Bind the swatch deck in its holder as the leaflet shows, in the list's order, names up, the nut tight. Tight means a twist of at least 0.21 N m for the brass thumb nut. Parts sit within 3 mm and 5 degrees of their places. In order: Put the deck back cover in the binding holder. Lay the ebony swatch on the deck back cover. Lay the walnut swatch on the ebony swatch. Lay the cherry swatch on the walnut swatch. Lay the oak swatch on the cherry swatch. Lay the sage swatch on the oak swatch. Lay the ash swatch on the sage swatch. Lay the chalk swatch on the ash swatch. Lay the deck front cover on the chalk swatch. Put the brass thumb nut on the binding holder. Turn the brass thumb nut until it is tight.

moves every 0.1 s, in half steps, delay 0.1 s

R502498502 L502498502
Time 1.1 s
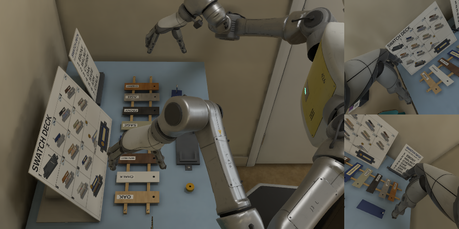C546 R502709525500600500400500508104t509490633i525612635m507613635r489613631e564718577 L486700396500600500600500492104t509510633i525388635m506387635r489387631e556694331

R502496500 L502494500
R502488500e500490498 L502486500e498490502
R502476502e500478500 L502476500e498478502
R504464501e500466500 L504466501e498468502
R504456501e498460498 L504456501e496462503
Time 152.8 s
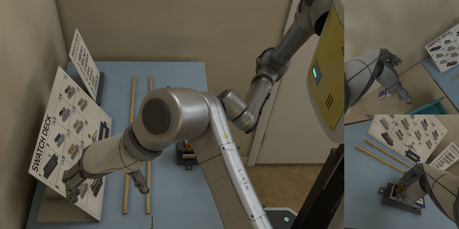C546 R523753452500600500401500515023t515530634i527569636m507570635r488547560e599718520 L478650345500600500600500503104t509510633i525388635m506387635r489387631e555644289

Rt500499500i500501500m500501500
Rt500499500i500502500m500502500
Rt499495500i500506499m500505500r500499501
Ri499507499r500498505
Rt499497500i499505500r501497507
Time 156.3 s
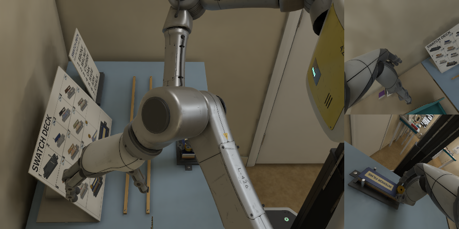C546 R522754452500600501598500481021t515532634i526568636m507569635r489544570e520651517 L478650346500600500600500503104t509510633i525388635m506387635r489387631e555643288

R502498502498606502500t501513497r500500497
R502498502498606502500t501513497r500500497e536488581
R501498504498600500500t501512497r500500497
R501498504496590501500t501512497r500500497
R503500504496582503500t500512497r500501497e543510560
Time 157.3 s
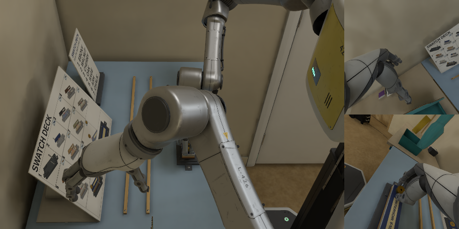C546 R522754452502600501472501404020t516532634i526568635m507569635r489546561e558673552 L478650346500600500600500503104t509510633i525388635m506387635r489387631e555643288

R502498500499606504500t500512496
R502498502501608504500t500512497
R502498502501608504500t500513497
R502498500503606506500t500512497
R502498500503606504500t500513496e580602377
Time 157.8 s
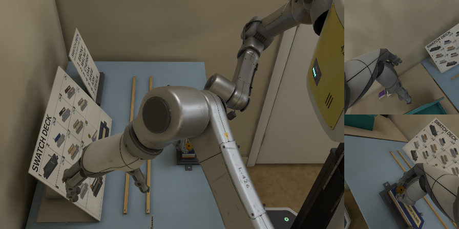C546 R522754452501600499405501468020t516532634i526568635m507569635r489547560e591707537 L478650346500600500600500503104t509510633i525388635m506387635r489387631e555643288

R502498500503600504500t500509497i499495498m499495498
R504498501503564504500t500503499i500498499m500498499
R504498501t500500501i500501500m500501500
R500498502502504502500t500499500
Ri500501500m500501500
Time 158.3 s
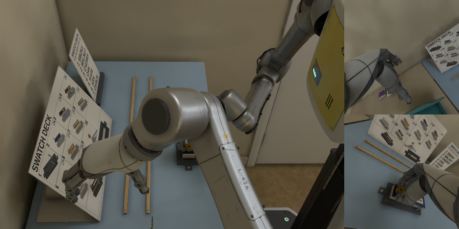C546 R522753452500600500401500515023t515530635i526569635m507570635r489547560e599718519 L478650346500600500600500503104t509510633i525388635m506387635r489387631e555644289

Rt500500499i500501500m500501500
Rt500498500i500504500m500503500
Rt499495500i500507500m500505500r500498503
R502498502r500497507
Rt500498500m500503500r500497507
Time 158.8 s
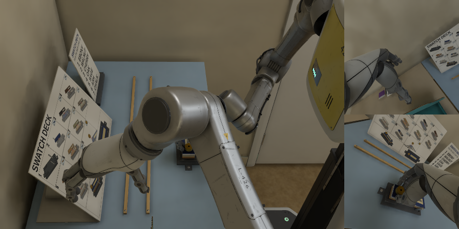C546 R522753452500600500401500515033t514526634i526575635m507574635r489545563e599718519 L478650346500600500600500503104t509510633i525388635m506387635r489387631e555644288

Ri499501500r500499506
Ri499500500r500500504
Rr500500503
hold
hold
R502498502500458500500r500500501e473470557
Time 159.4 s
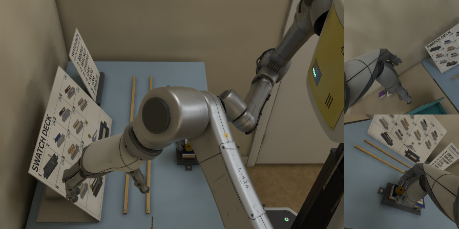C546 R522753452500600500401500515034t514526634i525576635m507575635r489544571e599718519 L478650346500600500600500503104t509510633i525388635m506387635r489387631e555644288

R502498502500416498500
R501498506500396498500e426410626
R501498506498394498500
R501496504496396499500
R502496500496394499500
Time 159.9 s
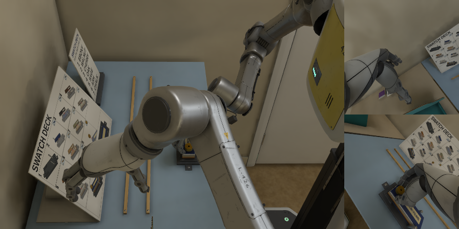C546 R523754452500600502419501441034t514526634i525576635m507575635r489544571e581696546 L478650346500600500600500503104t509510633i525388635m506387635r489387631e555644288

R502496500498394498500e358356545
R500496502497396496500
R499496504497404496500
R499494504497414496500
R499496504499420496500e360360419
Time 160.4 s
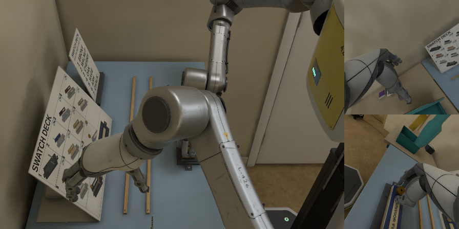C546 R523754452499600500498500400034t515526634i525576635m507576635r489544571e544660548 L478650346500600500600500503104t509510633i525388635m506387635r489387631e555644288

R497496505502422498500e386394406
R498494502502422498500
R504494499502412498500
R506494499501402496500i500498500
R504496499501396496500e461520413
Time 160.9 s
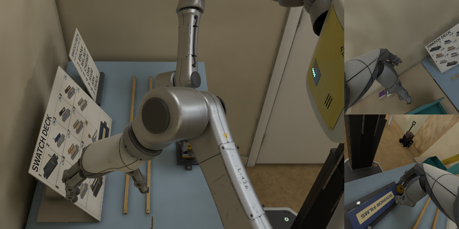C546 R522754452498600500568501426034t515526634i525576635m507576635r489544571e526648530 L478650346500600500600500503104t509510633i525388635m506387635r489387631e555643288

R502498498502394498500
R502498498504394499500
R504498497504394499500i500498500m500499500e467500400
R504498499502394500500t501504500i500495500m500496500
R502498500502398500500i500494500
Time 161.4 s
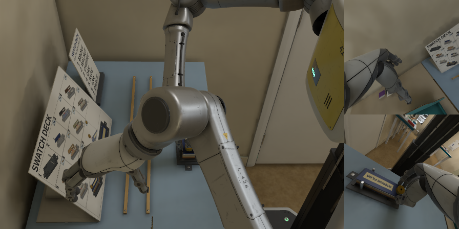C546 R522753452500600499599500513033t515526634i525575636m507575635r489544571e517649508 L478650346500600500600500503104t509510633i525388635m506387635r489387631e555643288

R502498500504430499500i500494500m500495500
Rt500503500m500495500
R501500504500528502500t500503500i500499499e502500510
R501500504500574502500t501503500
R501500504500598500500i500496499
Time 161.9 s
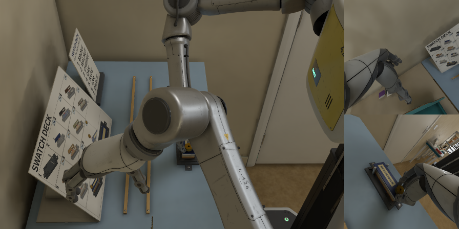C546 R522754452500600500593500536023t515531634i526570635m507569635r489544571e516649506 L478650346500600500600500503104t509510633i525388635m506387635r489387631e555643288

R501498504500604500500t500508498i499493499m500496498r500500497e524506581
R503498504498606500500t501513496i499491498m499493497
R502498502498606500500t501513496r500500497e533496588
R503498504498606500500t501513496i499492498m500493497r500500497
R503498504498604500500t501513496r500500497e536484577
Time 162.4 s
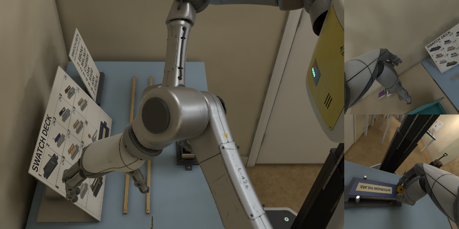C546 R522754452500600501584501445020t516532634i526568635m506568635r489544568e524649528 L478650346500600500600500503104t509510633i525388635m506387635r489387631e555643288

R501498504498594502500t501513497r500500497
R501500504498580502500t501513497i498492498r500501497
R505500503496572501500t501512497r500501497e545522559
R506498501496572501500t501512497i498491498r500501497e590582584
R506498501496576503500t501513497r500501497
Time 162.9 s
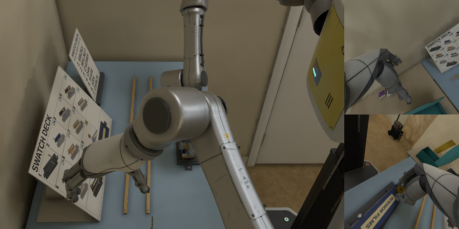C546 R522754452501600501522501402020t515532634i526568636m507568635r489545563e537653544 L478650345500600500600500503104t509510633i525388635m506387635r489387631e555644288

R505500503498580502500t501514496i499492498
R506500501498590502500t501513496i499493498m499494498r500501498
R504500499499600504500t501511497
R502498502499606506500t501510497i499494498m500495498
R502498502501608504500t501510497
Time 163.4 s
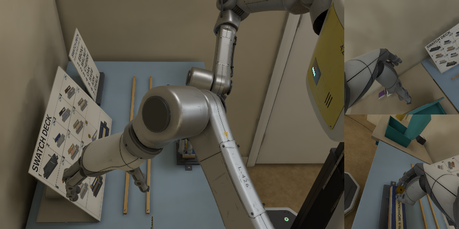C546 R522754452502600500445501416020t515531634i526567636m506568635r489546560e574688550 L478650346500600500600500503104t509510633i525388635m506387635r489387631e555643288

R502500500501608504500t501511497
R502500500503608504500t501512497i498494498e594614397
R502498500503606504500t501514496m499494498
R504498499503596504500t501510498i499495499m499496499
R504498499502560502500t500503500i500498500m500499500
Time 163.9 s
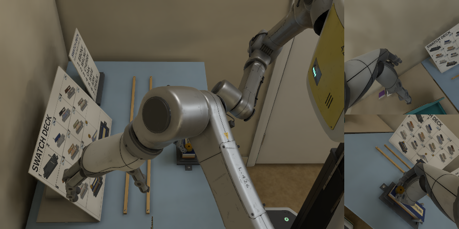C546 R522754452501600499400501497020t515531634i526568635m507568635r489546560e597716524 L478650346500600500600500503104t509510633i525388635m506387635r489387631e555644288

Rt500499500i501500500m501500500
R502498502502504502500m501501500
Rt500499499i500501499m500501499
Rt500499500i500501500
Rt499497500i499504500m500503500
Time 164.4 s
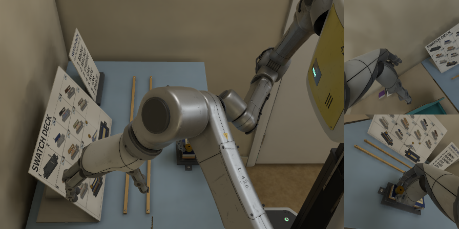C546 R523754452500600500401500515024t515529634i527569635m507570635r489546560e598718519 L478650346500600500600500503104t509510633i525388635m506387635r489387631e555644288

Rt499495500i499508500m500505500r500499504
Rt499497500i499506500m500505501r500499506
Rt500499500r500499507
R500498502500490500500r500499506e487492517
R500498502500454500500m500501500r500499505e468466564
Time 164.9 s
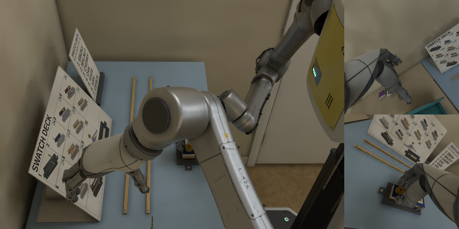C546 R523754452500600500401500514034t514525634i526576636m507575636r489545566e598717520 L478650346500600500600500503104t509510633i525388635m506387635r489387631e555644288

R501498504500416500500
R501496506498398498500r500499502
R503496506498396498500e412394611
R503496504498396498500
R502496502498394498500
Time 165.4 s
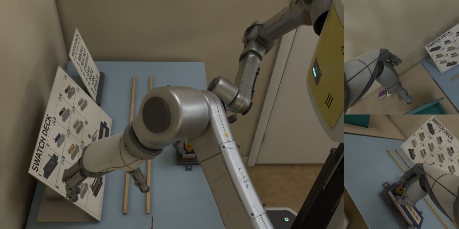C546 R523754452499600502420501440034t514526634i526576636m507576635r489543571e579695547 L478650346500600500600500503104t509510633i525388635m506387635r489387631e555644288

R500496500497394496500
R500496502497398496500
R499496504497406496500
R498496502497414496500
R498496502499420496500
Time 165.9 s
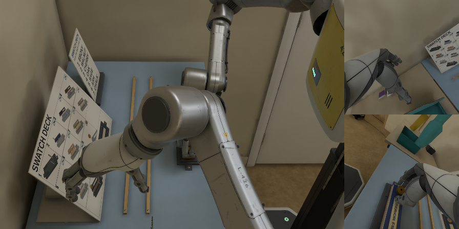C546 R523754452499600501500501400034t514526634i526576636m507576635r489543571e543659548 L478650346500600500600500503104t509510633i525388635m506387635r489387631e555644288

R497494505502426498500e386386404
R498494502502430498500e439458431
R504494499501422496500i500499500
R508496499501406496500
R504496497501396496500
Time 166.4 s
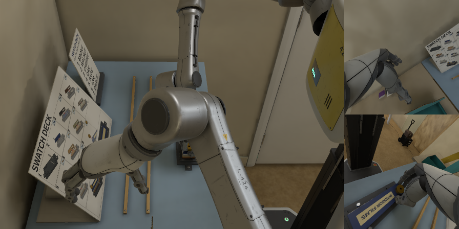C546 R522753453499600500565501424034t514526634i526576636m507576635r489543571e526648531 L478650346500600500600500503104t509510633i525388635m506387635r489387631e555643288

R504498497502394498500e462516409
R501498496502396498500
R501498496502396500500i500498500m500499500e464502399
R504500499502394500500t500503500i500495500m500496500
R504500499502394500500t501504500i500494500m500495500
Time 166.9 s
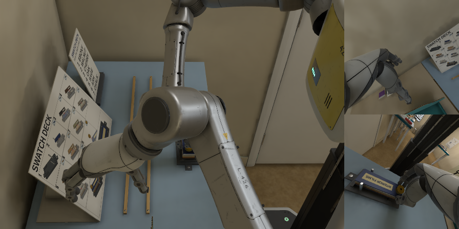C546 R522753452500600499600500509033t514526634i526575636m507575635r489543571e517650509 L478650346500600500600500503104t509510633i525388635m506387635r489387631e555643288

R504500499504422499500i500494500m500495500e486498431
R502500500502462502500t501504501i500498500m500495500
hold
Rt500501500i500497499m500499499
Rt500504499i499494499m499497499
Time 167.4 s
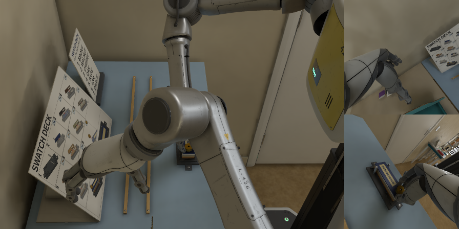C546 R522754452500600500586500552023t515531635i526570636m507569636r489543571e515649501 L478650346500600500600500503104t509510633i525388635m506387635r489387631e555643288

R502498502t501508497i499493498m499495498r500500497
R502498502t501512496i499492498m500493498
R502498502500526500500t501510497i499493498m500495498r500500497
R502498502500568500500t500508498i499495499m500496499r500500497
R501498504500596500500t500508498i499494499r500500497e518508572
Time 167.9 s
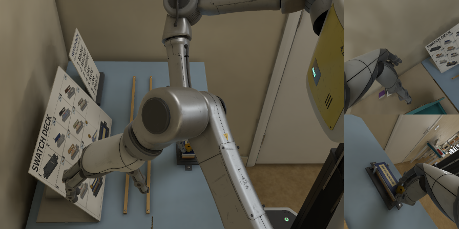C546 R522754451500600500592500540020t515532634i526568636m507568635r489543568e516650505 L478650345500600500600500503104t509510633i525388635m506387635r489387631e555643288

R501498506500604500500t500510497i499493498m500495498r500500497
R501498506498604500500t500512497r500501497e527500585
R503498504498606500500t500512497r500501497
R503498504498606500500t500512497i498493498r500501497e537494587
R503498504498604502500t500512497m500494498r500501498
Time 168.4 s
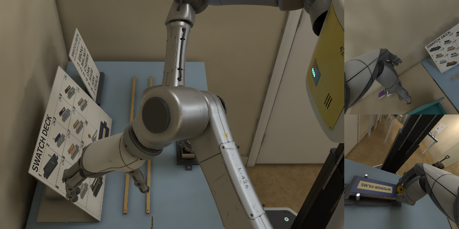C546 R522754452500600501586501449020t515532634i527568636m507568635r489544563e524649527 L478650346500600500600500503104t509510633i525388635m506387635r489387631e555644288

R503500504498596502500t500512497r500501498e532482566
R501500504498586502500t500512497r500501499
R503500504496576501500t500511497r500502499e545518559
R506500501496574501500t500510497m499495498e587576582
R506500501496576501500t500510497i499493498
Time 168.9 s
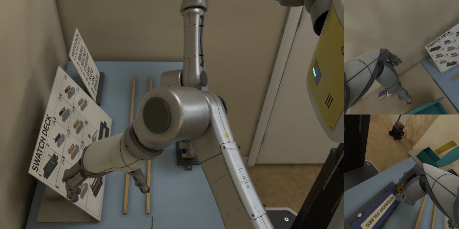C546 R522754452501600501523501403020t515532634i526568636m507568635r489546560e537653544 L478650345500600500600500503104t509510633i525388635m506387635r489387631e555643288

R505498503498580502500t500510497i499495498
R506498501499588504500t500511497i499494498
R504500499499600504500t500512497
R502500502499606504500t500514496i498492498m500494498
R502498502501606504500t500514496
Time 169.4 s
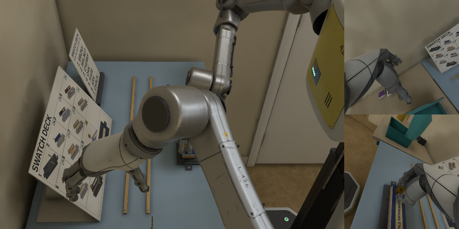C546 R522754452502600500446501416020t515531634i526568635m506568635r489547560e573688551 L478650346500600500600500503104t509510633i525388635m506387635r489387631e555643288

R502498502503606504500t500514497
R502498500503608504500t500514497i499492498
R502498500503608504500t500513497e581602379
R504498499503600504500t500510497i499494498m500496498
R504498499503564504500t500503499i499498499m500498499
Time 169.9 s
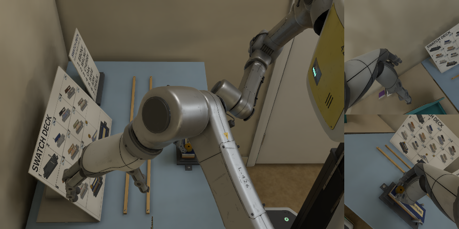C546 R522754452501600499400501496020t515532634i526567636m507568635r489547560e597715524 L478650346500600500600500503104t509510633i525388635m506387635r489387631e555644288

R504498499t500499500i499501500m500501500
hold
Ri500501500m500501500
Rt500499500i500501500m500501500
Rt500497500i500503500m500503500
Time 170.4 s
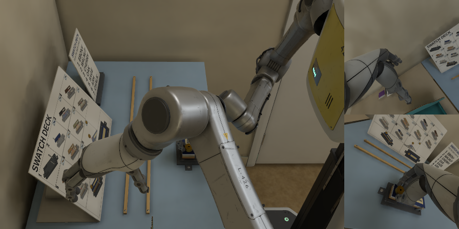C546 R522754452500600500401500515023t515530634i526570636m507569635r489547560e599718519 L478650346500600500600500503104t509510633i525388635m506387635r489387631e555644288

Rt499494500i500508500m500506500r500499503
Rt499496500i500506500r500497506
Rt500499500r500497507
Rr500498507
Ri500499500r500499505
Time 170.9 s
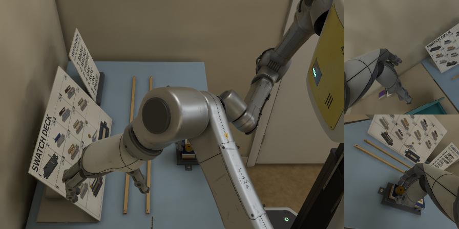C546 R523754452500600500401500515034t514525634i526576636m507575635r489544567e599718519 L478650346500600500600500503104t509510633i525388635m506387635r489387631e555644288

R502498502500494500500
R502498502500458500500e471470558
R500498502500418498500r500500501
R501496506500400498500
R501496506498396498500e414396614
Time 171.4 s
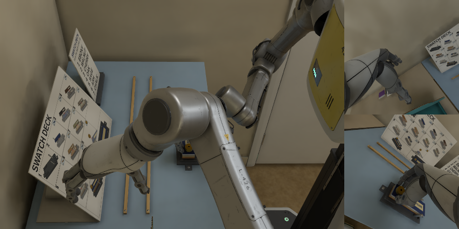C546 R522754451500600502403501476033t514526634i526575636m507575635r489543571e590707536 L478650345500600500600500503104t509510633i525388635m506387635r489387631e555644288

R503496504496394499500
R502496502496394499500
R500496502497394496500
R500496502497396496500
R498494502497404496500
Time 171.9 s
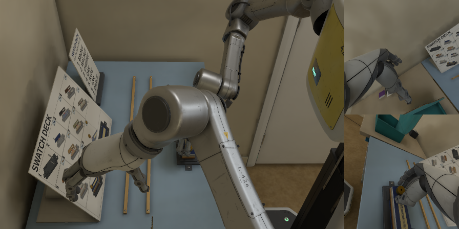C546 R523754452499600502465501406033t514526634i526575636m507575635r489543571e559674552 L478650346500600500600500503104t509510633i525388635m506387635r489387631e555644288

R498494502497414496500
R499496504499420496500
R497496505502424498500e387390408
R496496503502424500500e437460430
R504494499502416498500
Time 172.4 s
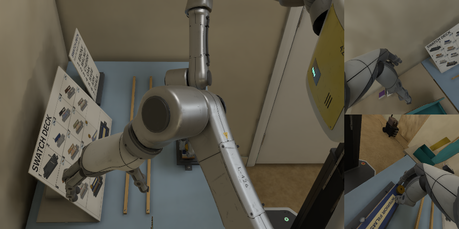C546 R522754452498600501539501408034t515526634i526577636m507575635r489543571e530647537 L478650346500600500600500503104t509510633i525388635m506387635r489387631e555643288

R506494501501404496500i500498499
R504496499501396496500
R502498498502394498500e459514406
R501498496502394498500
R501498496504394497500t500501500m500499500e467502402
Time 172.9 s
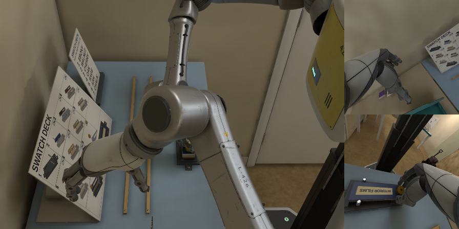C546 R522754452499600499596501473033t515526634i526575635m507575635r489543571e521651518 L478650346500600500600500503104t509510633i525388635m506387635r489387631e555643288

R502500498504394499500t501505500i500496500m500496500
R502500500502396502500m500495500e476494409
R504500499502426500500t501505500i500496500m500495500
R502498502502468500500t501504500i500496500m500496500
R503500504502522502500t500502499i500499500m500499499
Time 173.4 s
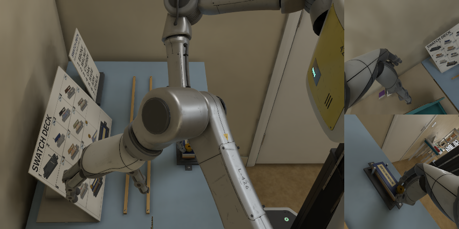C546 R522754451501600500586500551024t515531634i526572635m507570635r489543571e515650502 L478650345500600500600500503104t509510633i525388635m506387635r489387631e555643288

R501500504500570502500t500507498i499497499m500497498r500501498
R501500504500598500500t501513496i499495498m500495497r500500497e518508570
R503498504498604500500t501512496r500500497
R503498504498604500500t501512497i499494499m500494499r500500497e529502586
R503498504498606500500t501512497r500500497
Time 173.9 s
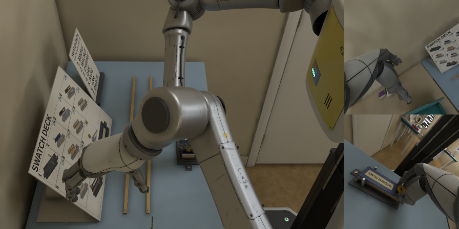C546 R522754452500600501599501483020t516533633i526570635m507569634r489543568e521651519 L478650346500600500600500503104t509510633i525388635m506387635r489387631e555644288

R503498504498606500500t500511497m500494498r500500497e537494585
R503498504498606500500t500512497r500500497
R503500504498598500500t500512497r500501497
R503500504498586502500t500512496r500501497
R504500501498576502500t500512496r500501497e551526562
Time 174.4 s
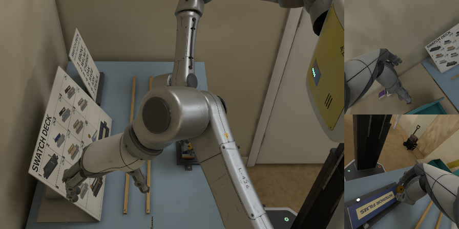C546 R522754452500600502546501411020t516533634i526570635m507569635r489544563e530648538 L478650346500600500600500503104t509510633i525388635m506387635r489387631e555644288

R506500499496576501500t500511497i499494498r500501498e593584579
R506500499496580503500t500512496
R506500501498584502500t500513497r500502499
R506498501499594504500t500513497
R504498499499602504500t500512497
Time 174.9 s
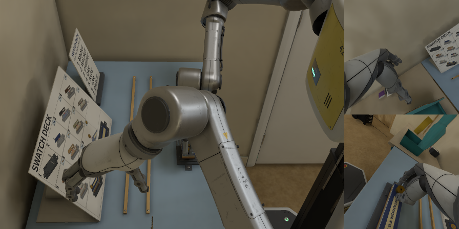C546 R522754452502600501476502403020t516533634i526570635m507569634r489546561e560676552 L478650346500600500600500503104t509510633i525388635m506387635r489387631e555644288

R502498500499608504500t500512497
R502500500501608504500t500512496
R502500500501606506500t500512496
R502498500501606504500t500512497
R502498500503606504500t500512497m500495499e575594371
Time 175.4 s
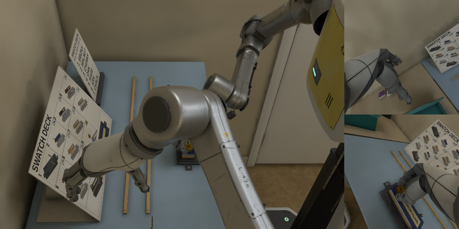C546 R523754452501600499407501464020t516533634i526570635m507569635r489547560e593709535 L478650346500600500600500503104t509510633i525388635m506387635r489387631e555644288

R502498500503590504500t500507498i499497499m500497499
R502498500502552502500t500501500i500499500m500499500
R502498500t500499500i500501500m500500499
Rm500501500
Ri500501500
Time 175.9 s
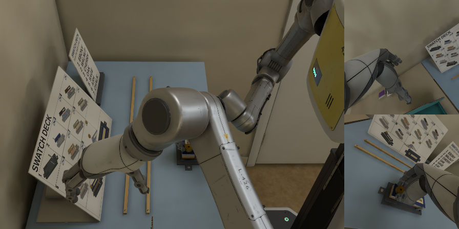C546 R523754452501600500401501515023t515531634i526570635m507570635r489547560e600718519 L478650346500600500600500503104t509510633i525388635m506387635r489387631e555644289

Rt500500499i500502500m500502500
Rt500497500i500504500m500504500
Rt499496500
Ri500502500r500499501
Rm500502500r500498505
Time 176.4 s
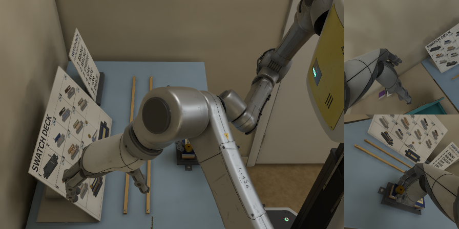C546 R523754452500600500401500515030t515528634i526575635m507574635r489547560e599718518 L478650346500600500600500503104t509510633i525388635m506387635r489387631e555644288

Rt500499500r500497507
Rt500499500i500501500r500497507
Rr500499506
hold
hold
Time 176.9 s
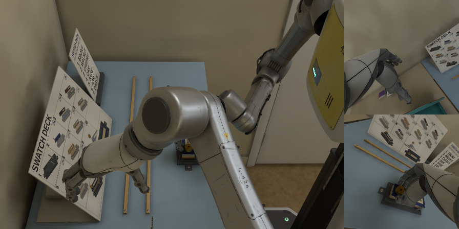C546 R523754452500600500401500515033t515526634i526575635m507575635r489543570e599718518 L478650346500600500600500503104t509510633i525388635m506387635r489387631e555644288

R502498502500458500500r500500501e473472557
R502496502500414500500
R501496506500396500500e427410628
R501496506498396500500
R501496504498394498500
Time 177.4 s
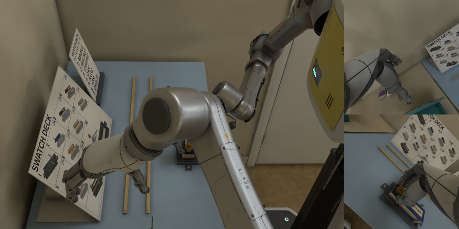C546 R523754452500600502409501458033t515526634i526576635m507575635r489543571e587702541 L478650346500600500600500503104t509510633i525388635m506387635r489387631e555643288

R502496502498394498500
R500494502497394496500
R500496502497396496500e342344515
R498496502497404496500
R499494504497410496500
